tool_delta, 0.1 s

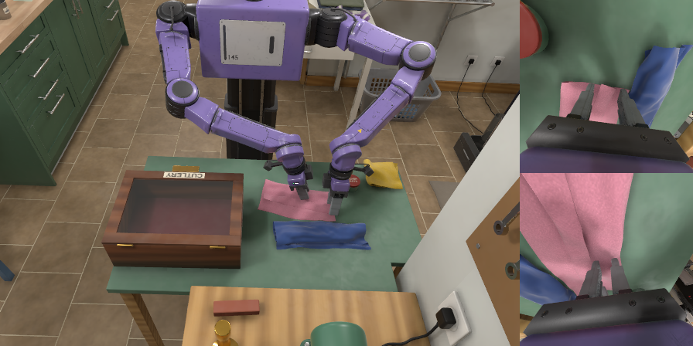R 181 913 761, 34 94 0, 11 -4 99, 20. L 267 908 706, -2 98 -21, -5 -21 -98, 44. Base. Camera 931, 3 73 68, 100 -4 0

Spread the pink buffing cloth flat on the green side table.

R501500502500500500500 L498506503500498512500 B500500500
